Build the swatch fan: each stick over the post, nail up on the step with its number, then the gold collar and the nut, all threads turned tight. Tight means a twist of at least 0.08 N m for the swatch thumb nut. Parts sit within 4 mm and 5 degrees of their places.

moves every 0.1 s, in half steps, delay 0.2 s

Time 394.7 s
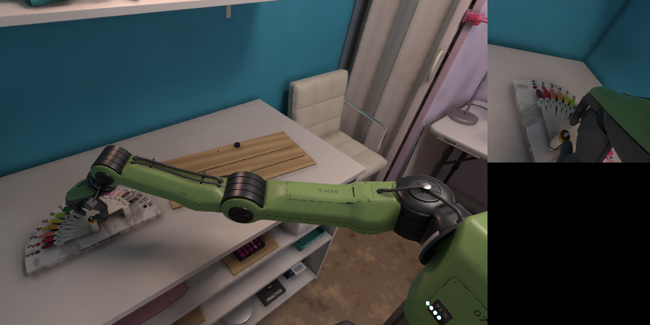C540 R410646365498600500404498528015t517526607i517568608m506543574r490540566e506611353

R500502606513508514500
R504502605516508515500
R505500602517510516500
R507500601518510518500
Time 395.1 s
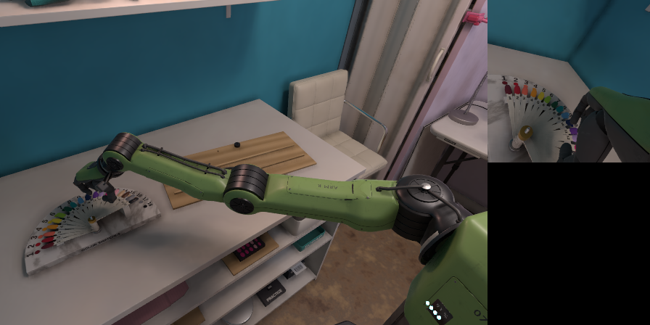C540 R409645385489599509406487532020t517522607i517571608m506543574r490540566e509614362

R510502604518510520500
R516504601519510522500
R520504601522510523500
R528506600523508524500
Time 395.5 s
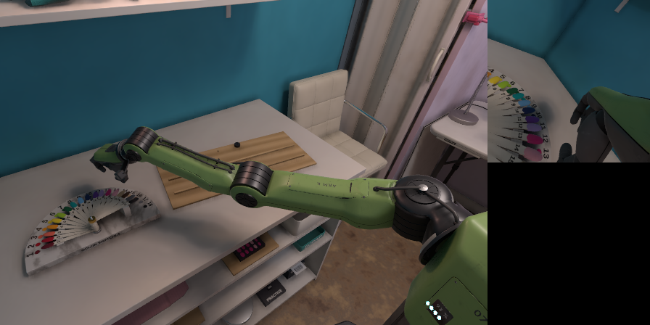C540 R410646407477595522412470536020t517522607i517571608m506543574r490540566e514621371

R536506598523508524500
R545510594523504524500
R555512591524500526500
R563514585522496523500
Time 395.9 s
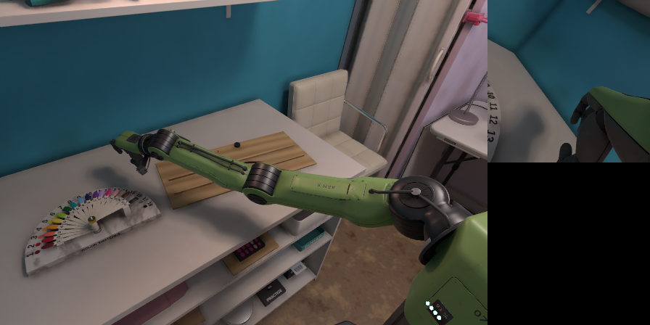C540 R414646426465586537420452535020t517522607i517571608m506543574r490540566e521629380

R571514579520490519500
R575514568517486512500
R575514559512482506500
R572514552506478499500
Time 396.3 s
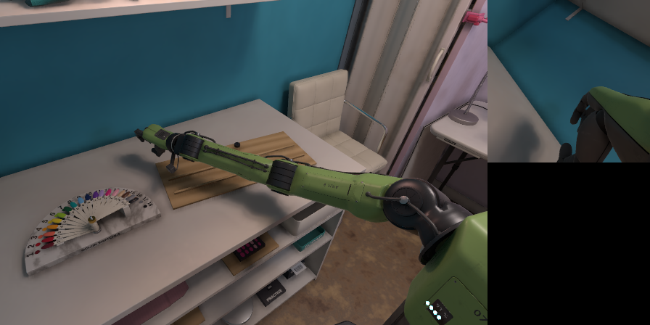C540 R428649447448570549429433522020t517522607i517571608m506543574r490540566e544635402

R566512546503476492500
R562508541499478485500
R555504536494480478500
R548502530490480474500
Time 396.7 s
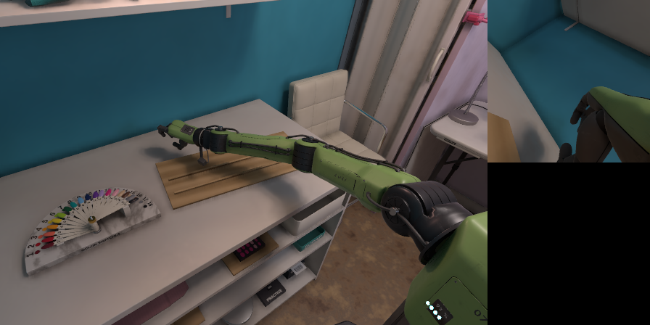C540 R442651458442569543426434507020t517522607i517571608m506543574r490540566e558621415

R543502526487482469500
R539502521486486467500
R539502517484490466500
R545506516482492467500
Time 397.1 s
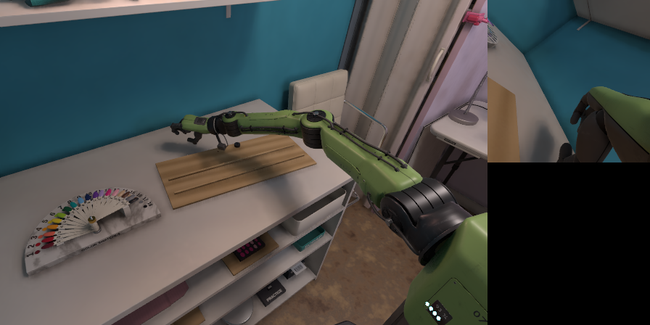C540 R452652464452582530413450499020t517522607i517571608m506543574r490540566e556603417

R552508515482494467500
R561508517481496465500
R574508515479496466500
R585504515480496468500
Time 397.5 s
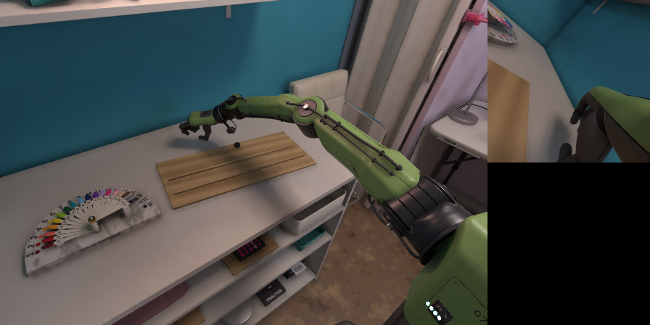C540 R461654467469593518405469499020t517522607i517571608m506543574r490540566e552598415

R596502514478498468500
R578498509483500475500
R541498502
hold
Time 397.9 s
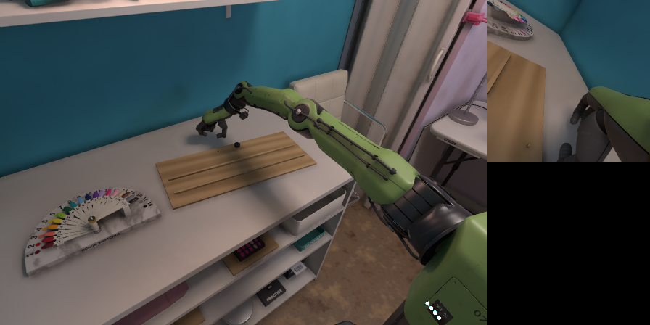C540 R482655470495600502400495500020t517522607i517571608m506543574r490540566e550600414

hold
R500500500500500500500
hold
B499500500
B490500500
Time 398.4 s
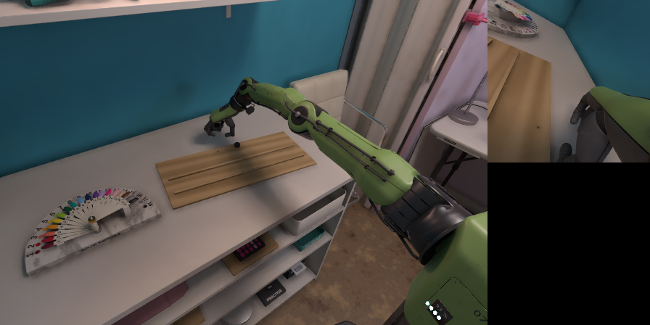C540 R485655470498600500400498499020t517522607i517571608m506543574r490540566e550600414

R502500499 B476500500
B466500499
B466500499
B477500499
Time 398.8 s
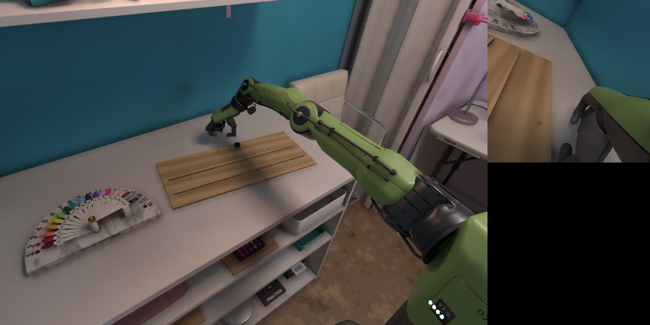C540 R488655471499600500400499499020t517522607i517571608m506543574r490540566e554600415

hold
hold
hold
hold
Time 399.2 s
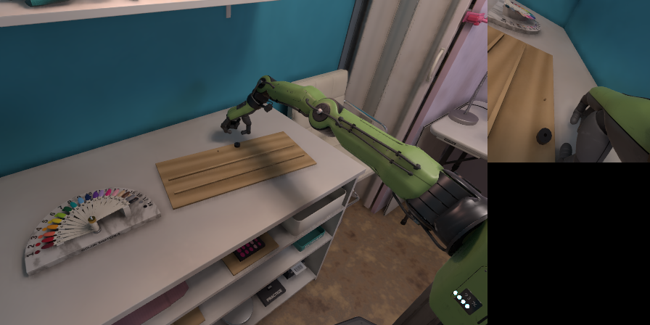C540 R499655475498600500400498500020t517522607i517571608m506543574r490540566e564600419

hold
hold
hold
R503504488499490498500
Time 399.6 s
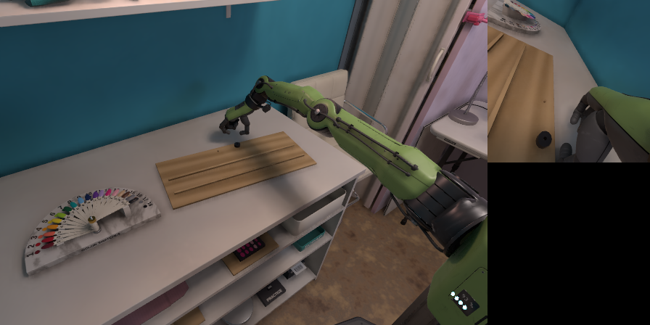C540 R498655475498600500400498499020t517522607i517571608m506543574r490540566e563600418

R509508478497480499500
R511510472497474499500
R511510472497476499500
R507518481498484501500
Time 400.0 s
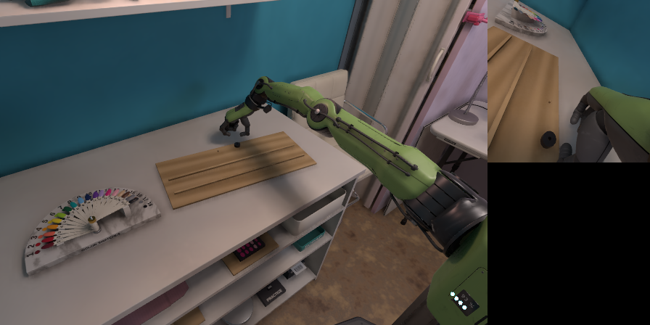C540 R499656472499600499400499490020t517522607i517571608m506543574r490540566e564600419

R503526492501494502500
R502530499503500501500
R502528499
R500522500500502500500
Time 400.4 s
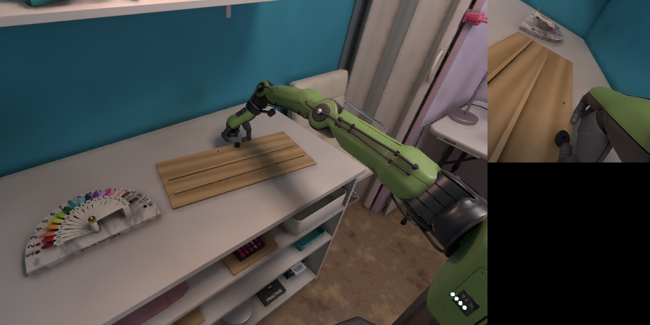C540 R501661469498600499402498480020t517522607i517571608m506543574r490540566e566601420

R500514500500504500500e503502501
R500506500
hold
hold
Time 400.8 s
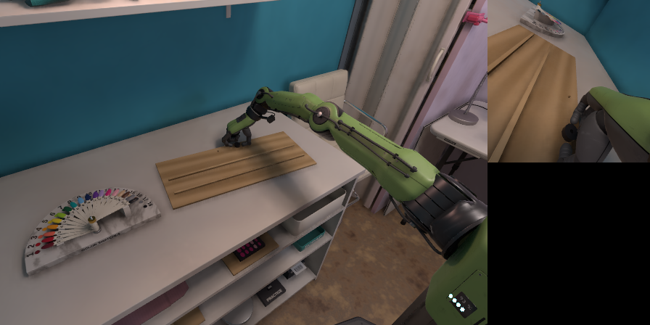C540 R501665469499600499402498482020t517522607i517571608m506543574r490540566e566603420

hold
Rt500504500i500496500
Rt500505500i500495500
Ri500495500
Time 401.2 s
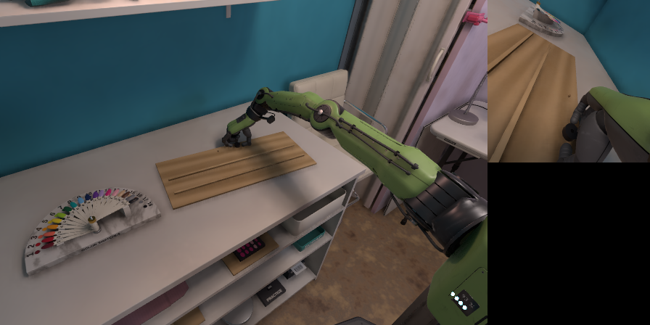C540 R501665469499600499402498483020t517522607i517571608m506543574r490540566e566602420

Rt500503500i500495500
Ri500495500
Rt501502500i501495500
Rt501503500i501495500
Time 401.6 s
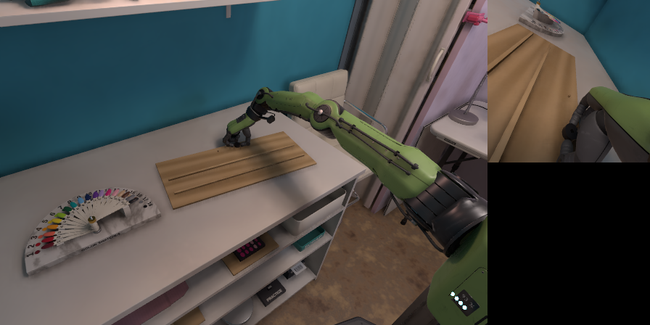C540 R501665469499600499402498483013t517527607i517565608m506543574r490540566e566602420

Rt500500499i500498499
Rt500502498i501497498m500500497r500500497
hold
R500500500t500505499i501496498m500500497r500500497
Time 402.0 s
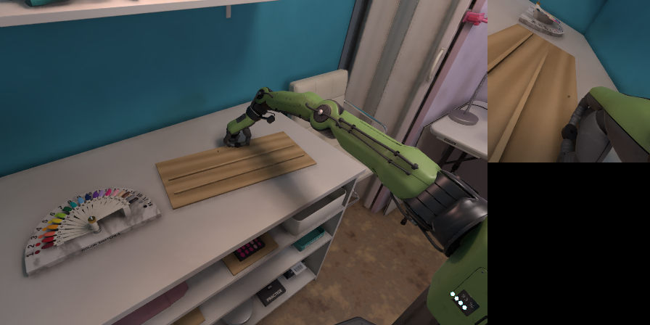C540 R501665469499600499402498483010t517528606i518562608m506543574r490540565e566602420

Rt500503499m500500497r500500497
Rt500503499i500495498m500500497r500500497
Rm500500497r500500497
R500498500
